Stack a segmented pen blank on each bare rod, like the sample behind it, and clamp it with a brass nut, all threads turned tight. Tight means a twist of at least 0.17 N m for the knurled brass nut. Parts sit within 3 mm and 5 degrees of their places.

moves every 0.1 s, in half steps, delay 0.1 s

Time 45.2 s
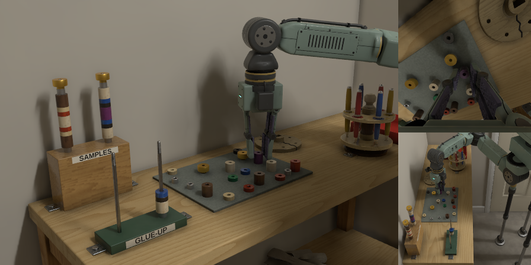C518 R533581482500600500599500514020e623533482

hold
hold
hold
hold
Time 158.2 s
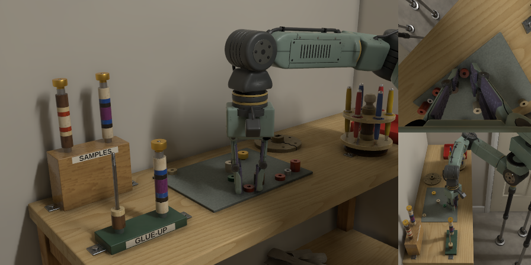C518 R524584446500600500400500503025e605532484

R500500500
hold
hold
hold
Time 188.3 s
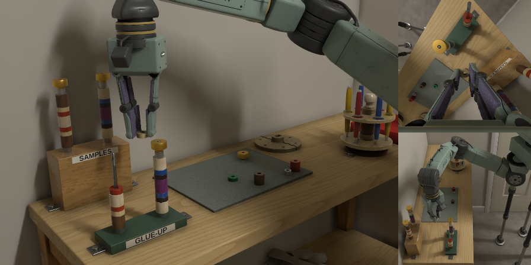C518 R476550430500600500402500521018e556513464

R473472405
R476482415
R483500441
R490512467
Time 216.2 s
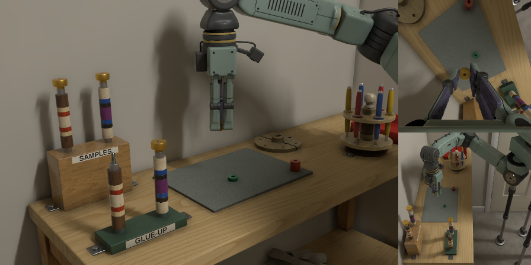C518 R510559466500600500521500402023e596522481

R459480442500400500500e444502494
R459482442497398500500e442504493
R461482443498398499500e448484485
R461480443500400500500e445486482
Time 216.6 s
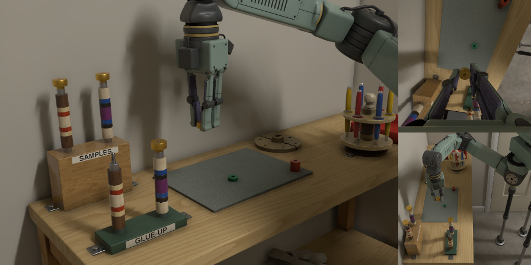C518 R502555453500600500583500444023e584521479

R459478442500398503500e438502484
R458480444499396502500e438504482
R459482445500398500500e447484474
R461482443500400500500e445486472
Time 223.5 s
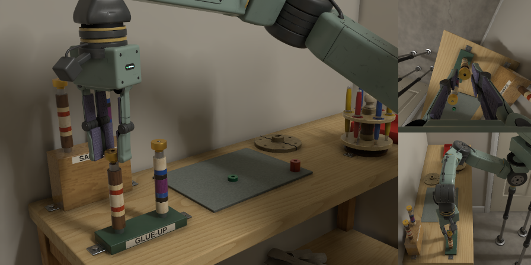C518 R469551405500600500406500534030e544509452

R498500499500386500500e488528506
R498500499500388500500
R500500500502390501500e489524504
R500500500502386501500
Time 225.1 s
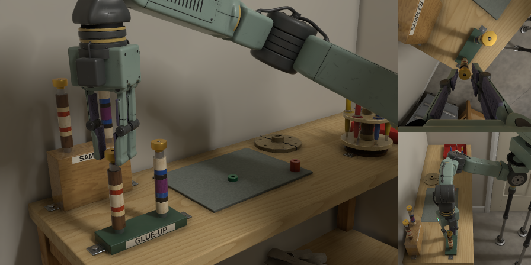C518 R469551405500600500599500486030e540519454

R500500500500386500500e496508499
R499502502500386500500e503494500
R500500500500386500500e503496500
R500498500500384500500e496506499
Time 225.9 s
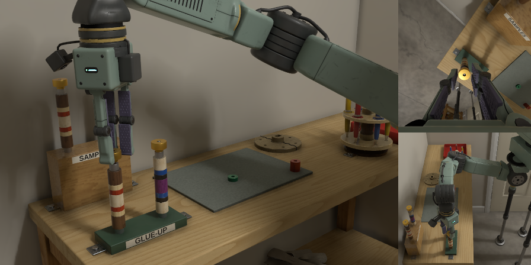C518 R469551405500600500503500600030e539521454

R500502500500396500500
R502500501500434500500
hold
R500500500
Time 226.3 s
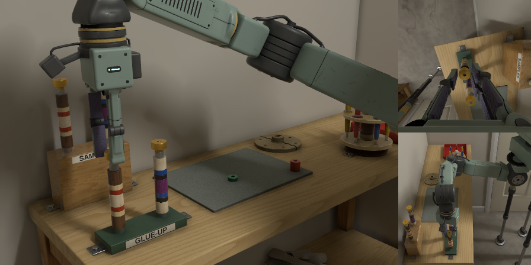C518 R469551405500600500454500589030e537524454

hold
R500500500500500500470
hold
hold
hold
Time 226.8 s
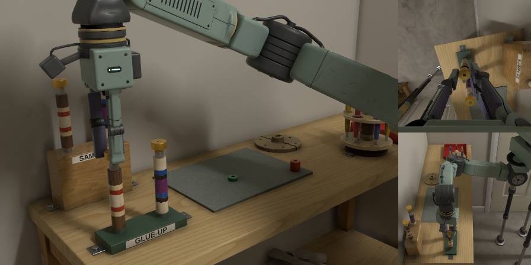C518 R469551405500600500454500589023e537524454

R500500500500508500500e504492501
R500500500500548500500e507486501
R500500500500588500500
R500500500500608500500e510480500
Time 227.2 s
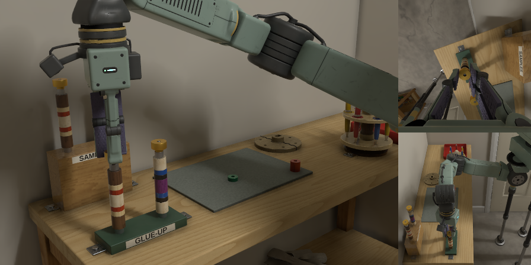C518 R469551405500600500476500597023e538523454

R500500500500614500500
R500500500500614500500e511476499
R500500500500612500500
R500500500500612500500e512474497
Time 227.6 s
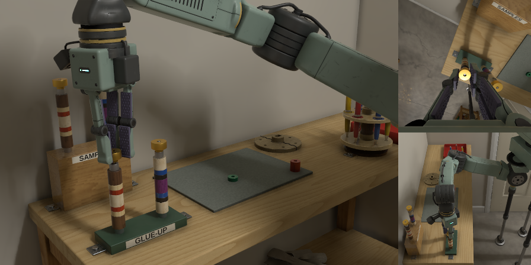C518 R469551405500600500556500583022e540519454

R500500500500612500500
R500500500500612500500e512470494
R500500500500612500500
R500500500500612500500
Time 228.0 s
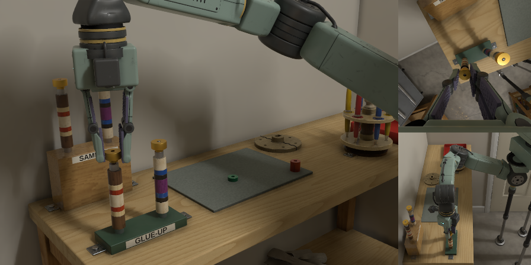C518 R469552405500600500599500515022e543513453

R500500500500614500500e501494498
R500500500500614500500
R500500500500614500500e497504500
R500500500500614500500
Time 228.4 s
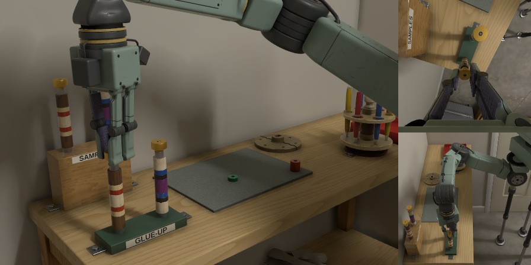C518 R469552405500600500577500436022e544511453

R500500500500612500500e500500500
R500500500500612500500
R500500500500612500500e501498498
R500500500500612500500e499506502
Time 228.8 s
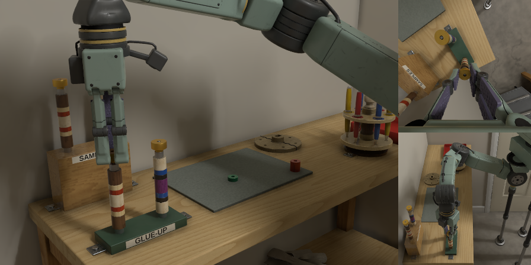C518 R469552405500600500505500400022e544510453

R500500500500614500500
R500500500500612500500e499504502
R500500500500612500500
R500500500500614500500e499504502
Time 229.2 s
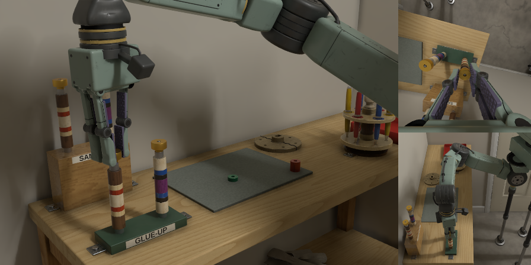C518 R469552405500600500429500430022e544511453

R500500500500614500500
R498500499500614500500e503496500
R500500500500614500500e499504502
R500500500500614500500
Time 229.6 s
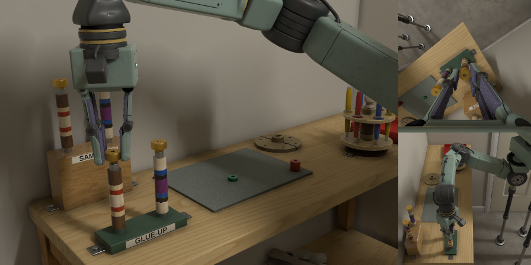C518 R469552405500600500402500517022e543511453

R500500500500604500500
R500500500500566500500
R500500500500524500500
hold
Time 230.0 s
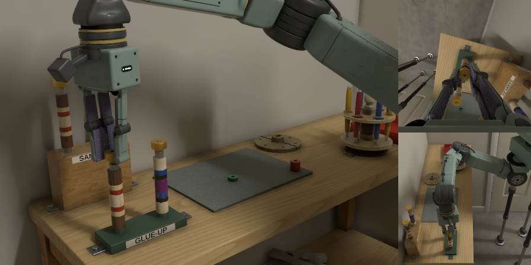C518 R469552405500600500422500562022e544509452

hold
R500500500500500500510
R500500500500500500507
hold
hold
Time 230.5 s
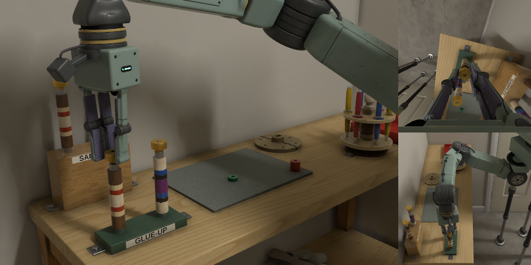C518 R469552405500600500422500563028e544509452

R500500500500474500500
R500500500500430500500e495514503
R500500500500398500500
R500500500500388500500e489526507
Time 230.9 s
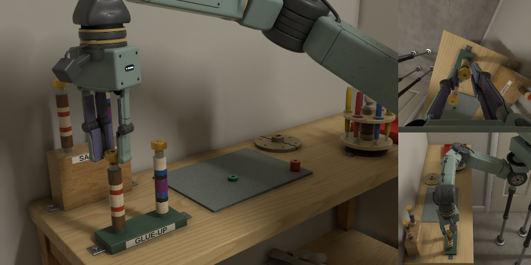C518 R469552405500600500410500543030e544511453

R498500499500388500500
R500500500500390500500e489524504
R500502500500388500500
R500500500500386500500e489524501
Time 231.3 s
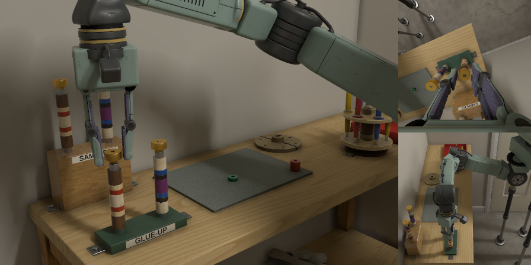C518 R469552405500600500411500454030e541518454

R500500500500384500500
R500500500500388500500e494514501
R500502500500388500500e503492500
R500500500502386501500e503492500
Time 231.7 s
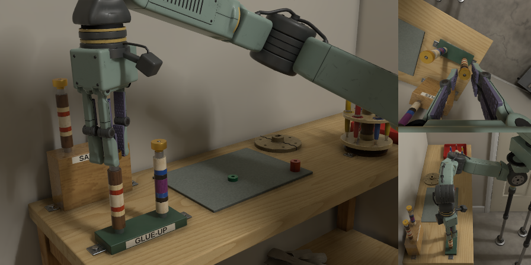C518 R469552405500600500466500406030e539521454

R500498500502386501500e497506500
R500500500500388500500e501496498
R500502500500388500500e503494500
R500500500500386500500
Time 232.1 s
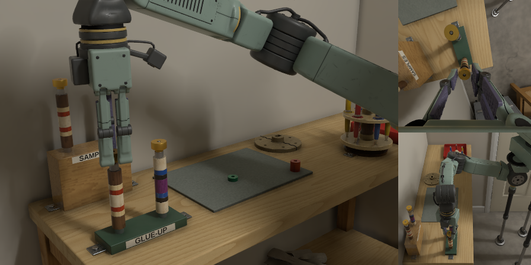C518 R469552405500600500556500417030e540520454

R500500500500386500500e498498499
R500500500500386500500e503492500
R500498500500388500500e500500500
R500500500500386500500e501496498
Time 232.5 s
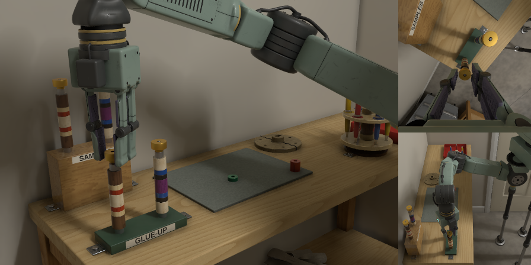C518 R470551405500600500599500486030e539520454

R499502502500386500500e504496501
R500500500502388501500
R500500500500388500500e502500501
R500500500500388500500e503494500
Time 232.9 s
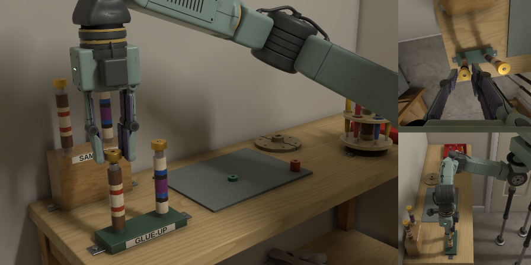C518 R469552405500600500583500556030e539521454

R500498500500388500500e497506500
R501500498500386500500e500498500
R498502499500388500500e504494501
R500500500500388500500
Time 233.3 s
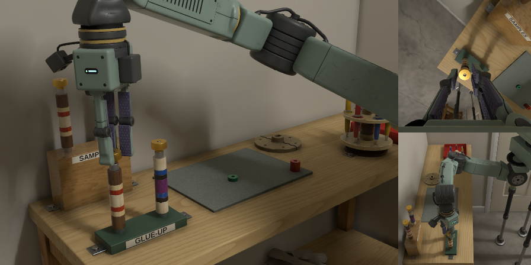C518 R469552405500600500514500599030e539520454

R500500500500414500500e494514501
R499500502500458500500
hold
hold
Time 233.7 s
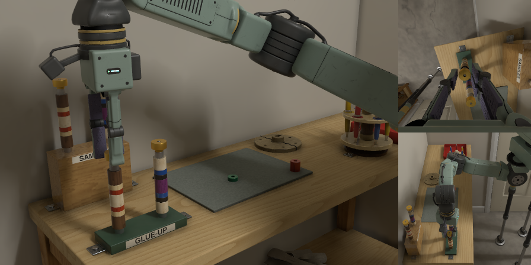C518 R469552405500600500455500589030e539522454

hold
R500500500500500500470
hold
hold
R500500500500508500500
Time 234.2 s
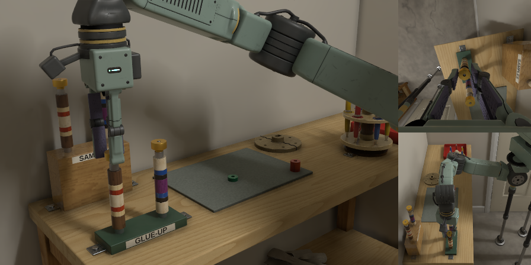C518 R469552405500600500454500589024e539522454

R500500500500548500500
R500500500500588500500e510482500
R500502500500610500500
R500502500500614500500e514472498
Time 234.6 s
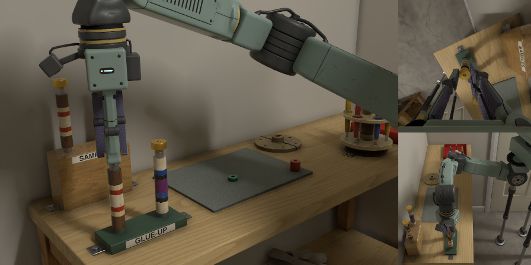C518 R469552405500600500485500599023e539520454

R500502500500614500500
R500502500500612500500e512476497
R500502500500614500500
R500502500500614500500e514472496
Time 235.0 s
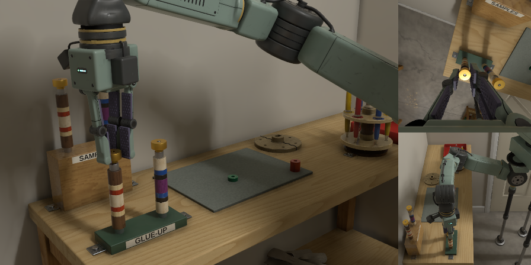C518 R469552405500600500564500577023e542515453

R500502500500614500500
R500502500500614500500e503494500
R500502500500612500500
R500502500500612500500e499506502
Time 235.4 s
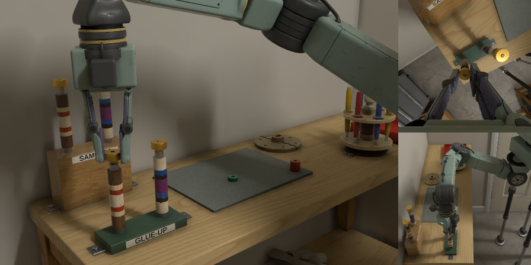C518 R469552405500600500600500504023e544511453

R500502500500612500500
R500502500500614500500e499502502
R500502500500614500500
R500502500500614500500e502500501
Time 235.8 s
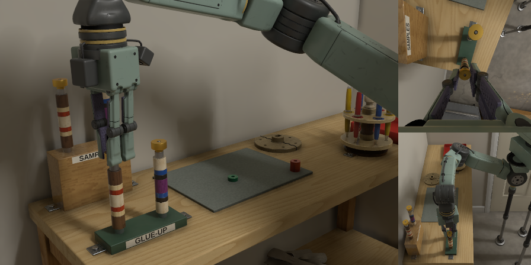C518 R469552405500600500562500422023e544510453

R500502500500614500500e499508502
R500502500500614500500
R498502499500612500500e499504502
R498502499500614500500
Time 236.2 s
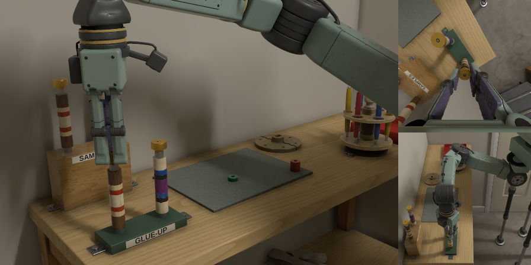C518 R469552405500600500484500401023e544511453

R498502499500614500500e497504500
R500502500500616500500
R500502500500614500500e503498500
R500502500500614500500e499504502
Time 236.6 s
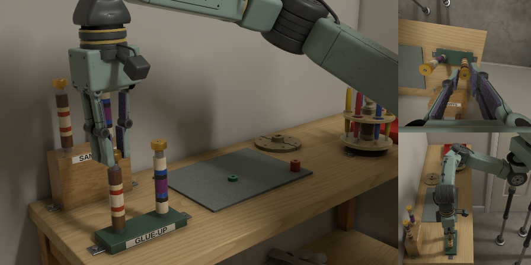C518 R469552405500600500416500446023e544510453

R500502500500614500500
R500502500500612500500e502498501
R500502500500614500500
R500502500500606500500
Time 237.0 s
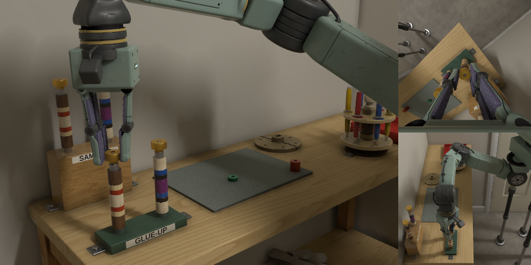C518 R469552405500600500401500516023e544510453

R500502500500564500500
R500502500500524500500
hold
hold
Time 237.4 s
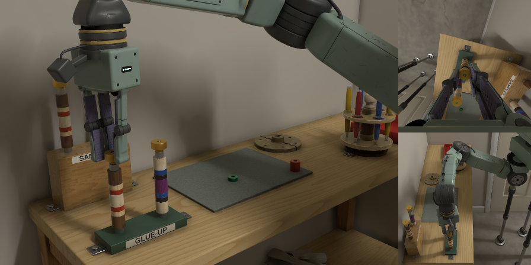C518 R469552405500600500422500563023e545508452

R500502500500498500510
R500502500500498500507
hold
hold
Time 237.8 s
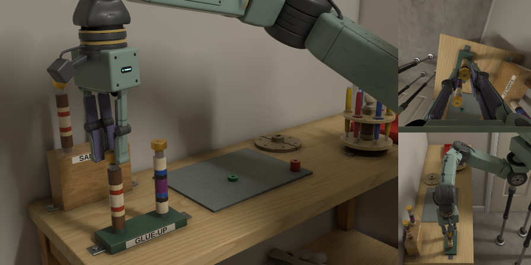C518 R469552405500600500422500562030e545508452

R500498500500492500500
R500500500500454500500
R500500500500412500500
R500500500500392500500
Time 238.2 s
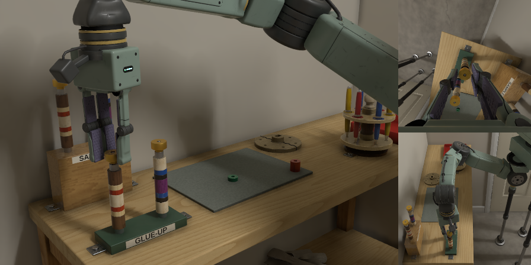C518 R469552405500600500410500543030e543512453

R500500500500388500500e489526504
R500500500500386500500
R500500500500388500500e490522503
R499500502500386500500
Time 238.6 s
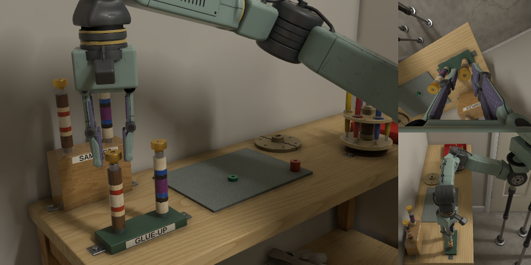C518 R470552405500600500404500472030e541516454

R500500500500388500500e490522503
R498500499500386500500
R500500500502386501500e500498500
R500502500500386500500e503494500
